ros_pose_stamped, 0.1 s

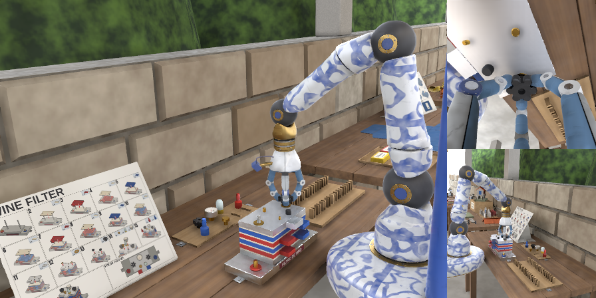R 383 28 146, -1 -1 -100, 54 -84 0, 27, tips 0 -21 145, 19 11 145, -19 11 145. Base. Camera -229 998 630, 63 -73 -28, -77 -64 -5
pose: {position: {x: 0.3830, y: 0.0284, z: 0.1463}, orientation: {x: 0.960, y: 0.279, z: -0.004, w: 0.003}}
gripper: {position: 0.0270}
thumb: {thumb_x: 0.0000, thumb_y: -0.0212, thumb_z: 0.1448}
index: {index_x: 0.0186, index_y: 0.0111, index_z: 0.1449}
middle: {middle_x: -0.0186, middle_y: 0.0111, middle_z: 0.1450}
base: {forward: 0.0000, left: 0.0000, turn_left: 0.000}

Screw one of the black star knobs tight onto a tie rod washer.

pose: {position: {x: 0.3831, y: 0.0284, z: 0.1481}, orientation: {x: 0.999, y: 0.034, z: -0.001, w: 0.005}}
gripper: {position: 0.0121}
thumb: {thumb_x: 0.0000, thumb_y: 0.0049, thumb_z: 0.1293}
index: {index_x: -0.0138, index_y: -0.0073, index_z: 0.1202}
middle: {middle_x: 0.0133, middle_y: -0.0082, middle_z: 0.1210}
base: {forward: 0.0000, left: 0.0001, turn_left: 0.000}
